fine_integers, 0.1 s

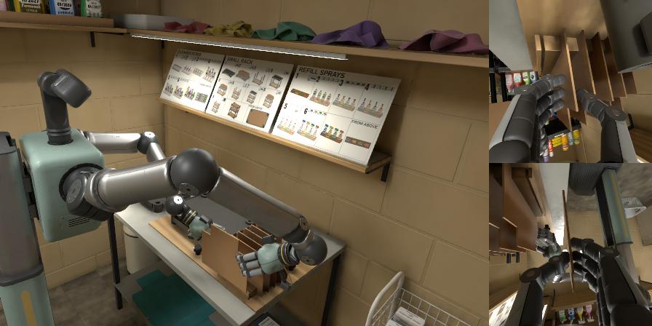R 404 -485 995, -23 79 -57, -97 -24 5, 0, tips 0 -8 144, 23 8 147, 0 8 147, -23 8 146. L 482 -277 895, 46 -72 -52, 89 39 24, 15, tips 0 17 145, 23 -16 147, 0 -16 147, -23 -16 147. Base. Camera -122 -1073 1619, 60 71 -37, 78 -63 6
40419,-48467,99512,-18689,14953,10177,0,0,-816,14350,2303,779,14661,0,773,14657,-2303,757,14630,48232,-27732,89521,12888,17162,-4211,1529,0,1719,14476,2303,-1580,14659,0,-1580,14659,-2303,-1579,14659,0,0,0

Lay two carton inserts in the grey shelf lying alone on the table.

40438,-48505,99505,-18688,14957,10179,0,0,188,13850,2303,-212,14168,0,-49,14305,-2303,-135,14190,48246,-27748,89507,12891,17168,-4208,1554,0,1738,14458,2303,-1481,14659,0,-1480,14659,-2303,-1480,14659,1,0,0
